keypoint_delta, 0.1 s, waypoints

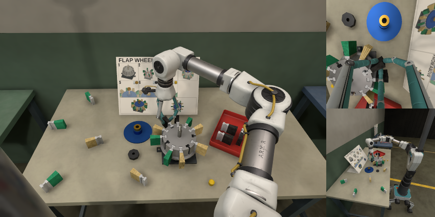R 15 656 604, 1 100 -3, 47 2 88, 17, tips 0 -14 199, 12 7 199, -14 8 199. Base. Camera 752, 1 69 72, 100 -1 0

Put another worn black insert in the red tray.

R501476497506501520491500492t500512496i485491494m516490493 B500500500
